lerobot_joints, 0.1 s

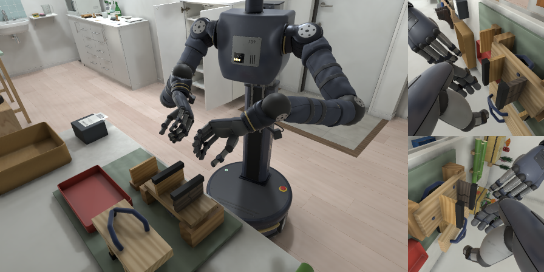R joints 41 13 -36 110 -162 73 126, 624 -39 218, 83 -23 -51, 21 97 -11, 37, tips 15 21 124, 21 73 125, 4 73 125, -12 73 122, -28 75 109. L joints 55 39 -45 90 -94 53 80, 667 125 215, 82 -21 -54, 31 95 10, 37, tips 15 -21 124, 21 -73 125, 4 -73 125, -12 -74 122, -28 -75 109. Torso joints 687. Base. Camera 1143 418 661, -70 -45 -55, -50 86 -5
{"right_j1.pos": 40.8, "right_j2.pos": 12.9, "right_j3.pos": -36.4, "right_j4.pos": 109.7, "right_j5.pos": -162.0, "right_j6.pos": 73.2, "right_j7.pos": 126.1, "right_grip.pos": 38, "right_thumb_x.pos": 14.8, "right_thumb_y.pos": 20.9, "right_thumb_z.pos": 124.4, "right_index_x.pos": 21.0, "right_index_y.pos": 72.8, "right_index_z.pos": 125.2, "right_middle_x.pos": 4.1, "right_middle_y.pos": 72.8, "right_middle_z.pos": 124.9, "right_ring_x.pos": -12.4, "right_ring_y.pos": 73.3, "right_ring_z.pos": 121.7, "right_little_x.pos": -27.6, "right_little_y.pos": 75.3, "right_little_z.pos": 109.4, "left_j1.pos": 55.5, "left_j2.pos": 38.5, "left_j3.pos": -44.6, "left_j4.pos": 90.0, "left_j5.pos": -93.9, "left_j6.pos": 53.3, "left_j7.pos": 80.1, "left_grip.pos": 38, "left_thumb_x.pos": 15.1, "left_thumb_y.pos": -20.9, "left_thumb_z.pos": 124.2, "left_index_x.pos": 21.0, "left_index_y.pos": -72.7, "left_index_z.pos": 125.2, "left_middle_x.pos": 4.0, "left_middle_y.pos": -73.0, "left_middle_z.pos": 124.9, "left_ring_x.pos": -12.4, "left_ring_y.pos": -73.5, "left_ring_z.pos": 121.7, "left_little_x.pos": -27.6, "left_little_y.pos": -75.3, "left_little_z.pos": 109.4, "t1.pos": 686.5, "forward.pos": 0.0, "left.pos": 0.0, "turn_left.pos": 0.0}

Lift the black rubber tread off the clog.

{"right_j1.pos": 40.6, "right_j2.pos": 12.8, "right_j3.pos": -36.2, "right_j4.pos": 107.2, "right_j5.pos": -161.7, "right_j6.pos": 71.3, "right_j7.pos": 133.2, "right_grip.pos": 38, "right_thumb_x.pos": 14.6, "right_thumb_y.pos": 21.1, "right_thumb_z.pos": 123.7, "right_index_x.pos": 21.0, "right_index_y.pos": 72.2, "right_index_z.pos": 125.3, "right_middle_x.pos": 4.0, "right_middle_y.pos": 72.0, "right_middle_z.pos": 124.2, "right_ring_x.pos": -12.5, "right_ring_y.pos": 73.2, "right_ring_z.pos": 121.8, "right_little_x.pos": -27.5, "right_little_y.pos": 75.1, "right_little_z.pos": 109.4, "left_j1.pos": 54.9, "left_j2.pos": 35.4, "left_j3.pos": -44.7, "left_j4.pos": 85.7, "left_j5.pos": -92.9, "left_j6.pos": 51.9, "left_j7.pos": 80.7, "left_grip.pos": 39, "left_thumb_x.pos": 14.6, "left_thumb_y.pos": -21.3, "left_thumb_z.pos": 123.7, "left_index_x.pos": 21.0, "left_index_y.pos": -72.9, "left_index_z.pos": 125.2, "left_middle_x.pos": 4.1, "left_middle_y.pos": -73.1, "left_middle_z.pos": 124.9, "left_ring_x.pos": -12.5, "left_ring_y.pos": -73.4, "left_ring_z.pos": 121.7, "left_little_x.pos": -27.5, "left_little_y.pos": -75.1, "left_little_z.pos": 109.4, "t1.pos": 686.6, "forward.pos": 0.1, "left.pos": 0.0, "turn_left.pos": 0.0}
